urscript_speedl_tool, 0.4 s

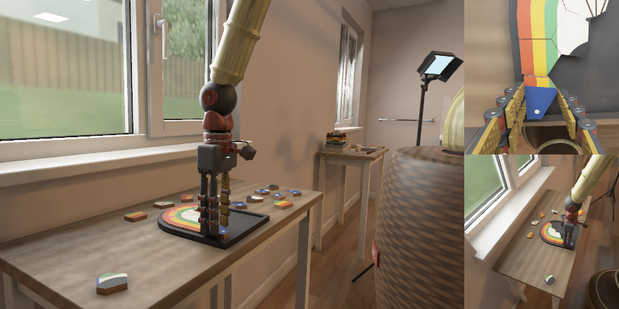R -30 244 684, 0 100 0, 53 0 85, 44. Camera 289, 0 13 99, 100 -2 0

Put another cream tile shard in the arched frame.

speedl(in_tool([0.002, -0.005, 0.017, 0.00, 0.00, 0.00]), a=5)
rq_move(180)
